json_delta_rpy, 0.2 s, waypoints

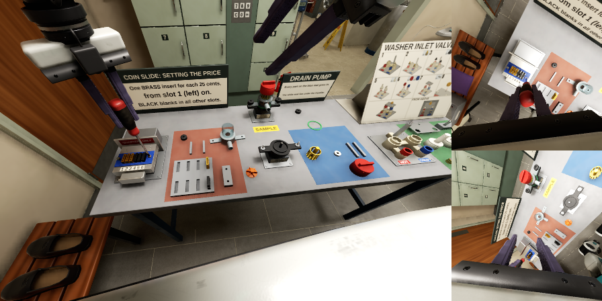R 428 -159 350, 50 32 -80, -81 -16 -57, 54. L 482 160 212, 0 1 -100, 54 -84 -1, 29. Base. Head -13 52. Camera 143 -17 453, 61 -14 -78, -22 -98 0

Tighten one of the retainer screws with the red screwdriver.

{"right": {"position": {"x": 0.7, "y": 0.2, "z": -0.7}, "rotation": {"roll": -0.5, "pitch": 0.1, "yaw": 0.3}}, "left": {"position": {"x": -1.4, "y": -1.6, "z": -4.0}, "rotation": {"roll": -0.4, "pitch": -0.2, "yaw": -55.8}, "grip": 0.00}, "base": {"forward": 0.5, "left": 0.1, "turn_left": 0.0}, "head": {"pan": -0.6, "tilt": -0.5}}
